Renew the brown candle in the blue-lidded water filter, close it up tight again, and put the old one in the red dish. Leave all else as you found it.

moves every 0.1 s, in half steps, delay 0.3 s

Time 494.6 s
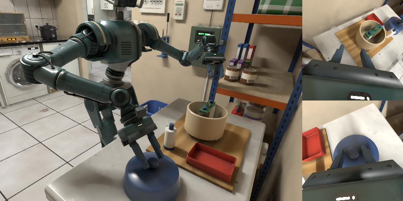C524 R510594360551569449430500429052e409540404 L587560475512570430402500483050e567559577

R523444510510534500500e558494487
R531460516513532500500
R540476525518530501500
R546488530520530499500
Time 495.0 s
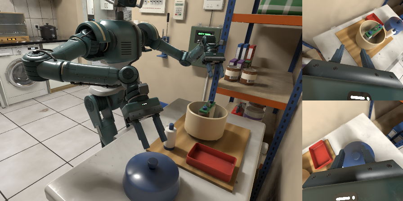C524 R510577360539571441416501446046e414538402 L587560475512570430402500482050e567559577

R551496539520528499500
R552498546520528499500
R552498553523528500500
R553496557523526500500
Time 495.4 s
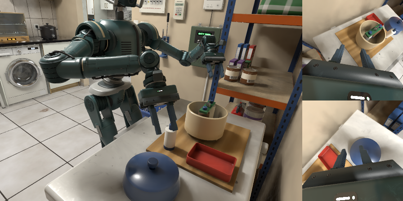C524 R519571365526578443406507467040e430538400 L587560475512570430402500482050e567559577

R551494562522526498500
R551494564522528498500
R551494567522528498500
R550492570522526498500
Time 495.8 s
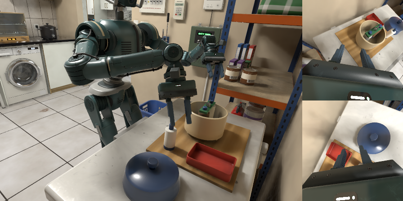C524 R530571376515587453401511489040e449539402 L587560475512571430402500482050e567559577

R548490574522526498500
R550490576523526500500e564478533
R551488577523526500500e559462533
R551486577522528498500e556462535
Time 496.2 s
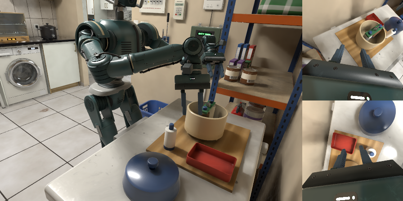C524 R541569391507594465401512512040e465538408 L587560475512571430402500482050e567559577

R550484580522528498500e554462539
R550484580522526498500e552468543
R548484577520526499500
R545486569519524498500
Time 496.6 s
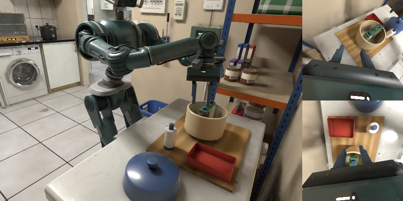C524 R552566408502598480406508534040e479532416 L587560475512570430402500482050e567559577

R534488552514516499500
R522492534510510500500
R511496517504506499500
R504498505502502499500
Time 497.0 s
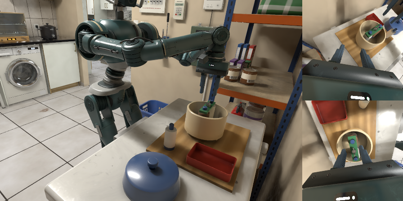C524 R563563425500600495415502552040e490526426 L587560475512570430402500482050e567559577

hold
hold
hold
R500516500500500500485
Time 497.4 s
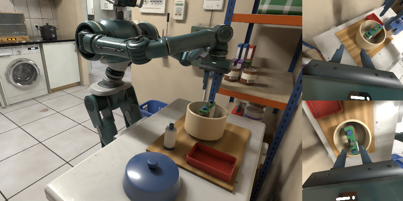C524 R566562429500600500418500557040e493525430 L587560475512570430402500483050e567559577

R503532500500498500500
R503546500
R504550502500498500500
R503542500
